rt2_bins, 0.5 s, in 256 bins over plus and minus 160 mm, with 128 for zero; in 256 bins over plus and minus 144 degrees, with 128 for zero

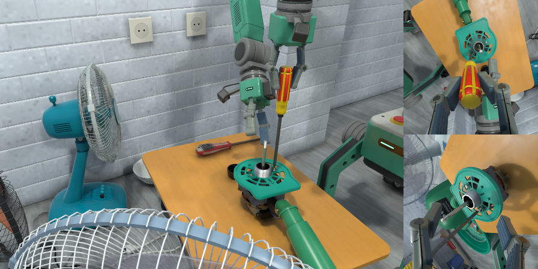R 495 -142 410, 29 64 -71, -73 -33 -60, 80. L 483 -88 557, 1 -1 -100, 96 -29 1, 24. Base. Camera 936 429 788, -40 -79 -46, -89 46 0

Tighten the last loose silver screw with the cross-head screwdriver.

0 128 128 128 128 128 128 78 127 130 126 128 128 74 255 128 128 128
